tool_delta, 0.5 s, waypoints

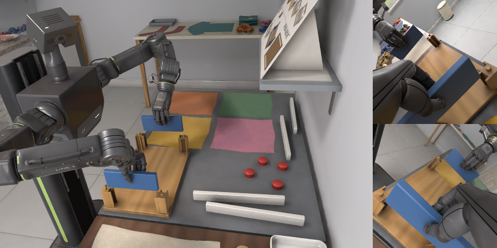R -203 567 652, 0 100 -1, 10 1 99, 8, tips 12 25 104, 19 46 106, 4 46 104, -10 45 102, -23 44 92. L -138 567 958, 0 100 1, 34 -1 94, 8, tips 12 -27 105, 15 -49 105, 5 -47 105, -10 -46 102, -23 -46 91. Base. Camera 713, -4 52 85, 100 7 0

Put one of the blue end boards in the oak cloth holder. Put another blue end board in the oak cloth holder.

R504504511502499503492t499528488i497482491m499495497r501496498l501498499 L506497511500502500492t503470486i501515493m500511494r500502499 B500500500
